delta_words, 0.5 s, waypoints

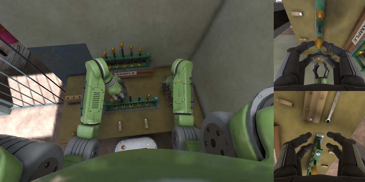R 205 727 341, -1 100 -1, 41 0 -91, 40, tips 18 -28 147, 18 28 146, -18 28 146, -18 -28 146. L -79 641 291, 29 96 3, -11 0 99, 18, tips 18 15 147, 18 -19 146, -18 -6 143, -18 6 143. Base. Camera 887, 0 90 43, 100 0 0

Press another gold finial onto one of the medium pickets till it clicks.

R right 0 close 1i500500500m500499500r500499500 L down 2 tipaway 0 close 15t500484494i500523491m500511495r500489494 B500500500
